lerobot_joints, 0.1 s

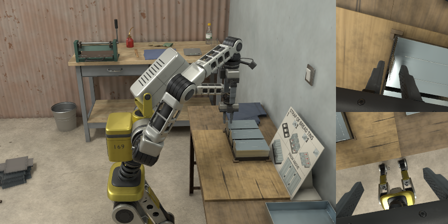R joints 155 3 -130 57 -22 107 -141, 399 -59 518, 0 0 -100, 0 -100 0, 110. L joints 81 56 -81 59 -95 89 -89, 521 466 115, 0 0 -100, 100 -2 0, 28. Torso joints 404. Base. Camera 98 -1371 1095, 3 90 -44, 100 -4 -2
{"right_j1.pos": 155.3, "right_j2.pos": 3.4, "right_j3.pos": -130.4, "right_j4.pos": 57.0, "right_j5.pos": -21.7, "right_j6.pos": 107.4, "right_j7.pos": -140.5, "right_grip.pos": 100, "left_j1.pos": 81.0, "left_j2.pos": 55.9, "left_j3.pos": -80.9, "left_j4.pos": 58.7, "left_j5.pos": -95.4, "left_j6.pos": 88.6, "left_j7.pos": -88.5, "left_grip.pos": 26, "t1.pos": 403.7, "forward.pos": 0.0, "left.pos": 0.0, "turn_left.pos": 0.0}

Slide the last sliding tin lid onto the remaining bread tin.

{"right_j1.pos": 155.4, "right_j2.pos": 3.4, "right_j3.pos": -130.4, "right_j4.pos": 57.1, "right_j5.pos": -21.7, "right_j6.pos": 107.4, "right_j7.pos": -140.5, "right_grip.pos": 100, "left_j1.pos": 84.4, "left_j2.pos": 56.8, "left_j3.pos": -80.1, "left_j4.pos": 59.9, "left_j5.pos": -95.5, "left_j6.pos": 92.8, "left_j7.pos": -88.3, "left_grip.pos": 28, "t1.pos": 403.8, "forward.pos": 0.0, "left.pos": 0.0, "turn_left.pos": 0.0}
